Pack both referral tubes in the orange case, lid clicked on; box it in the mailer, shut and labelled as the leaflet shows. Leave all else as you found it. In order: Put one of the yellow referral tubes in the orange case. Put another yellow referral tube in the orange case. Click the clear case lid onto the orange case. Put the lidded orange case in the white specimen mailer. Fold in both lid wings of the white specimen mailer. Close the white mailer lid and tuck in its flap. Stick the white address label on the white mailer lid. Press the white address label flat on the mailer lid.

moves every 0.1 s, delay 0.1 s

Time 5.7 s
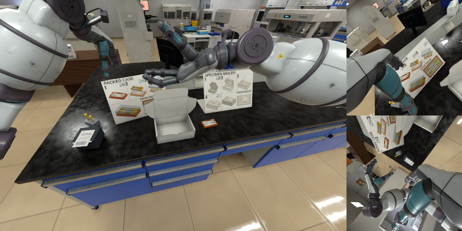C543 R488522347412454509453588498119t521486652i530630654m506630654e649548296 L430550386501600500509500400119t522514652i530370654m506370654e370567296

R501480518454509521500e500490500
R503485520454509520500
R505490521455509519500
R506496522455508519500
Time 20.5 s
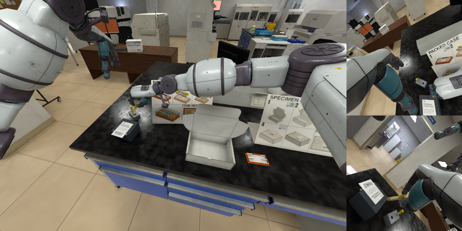C543 R453600381455585528412453502001t521544653i524575654m509556579e602531331 L430550386501600500509500400119t522514652i530370654m506370654e369567295

R539490466489507515500e553509474
R541493466488507514500e555520470
R543496467487507513500e557532465
R546498470487507513500e558542458
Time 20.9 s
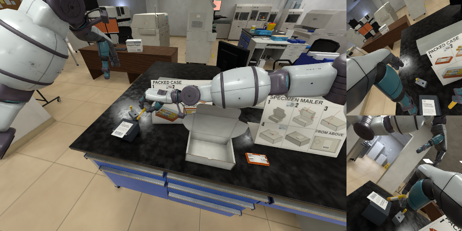C543 R473595365440577520426437523001t521544653i524575654m509556579e625535318 L430550386501600500509500400119t522514652i530370654m506370654e369567295

R547501472487506512500e555549453
R539502478490505509500e544546457
R530503484492504507500e532542463
R524503487493503506500
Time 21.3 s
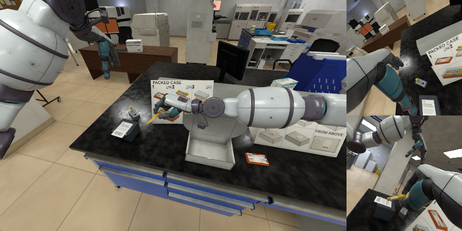C542 R487596357432572515436432536001t521544653i524575654m509556579e644551301 L430550386501600500509500400119t522514652i530370654m506370654e369567296

R523503489493503505500
R523504489493503505500
R524504490494503505500
R524504491494503504500
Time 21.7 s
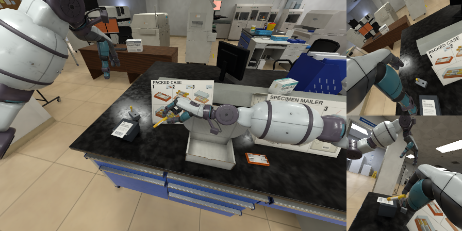C543 R498597352428569511442432546001t521544653i524575654m509556579e653565286 L430550386501600500509500400119t522514652i530370654m506370654e369567295

R523504491494502504500
R523504491494502504500
R526507490493503504500
R527506491493503504500
